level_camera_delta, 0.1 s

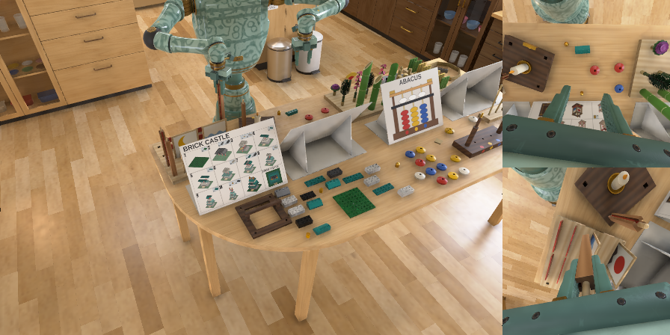R -163 920 1477, 0 100 -1, 89 0 -46, 19. L 231 879 1659, 1 100 1, 97 -1 23, 50. Base. Camera 1209, -1 69 72, 100 2 0

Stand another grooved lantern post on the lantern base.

R550500525500490499481 L500500500 B500500500
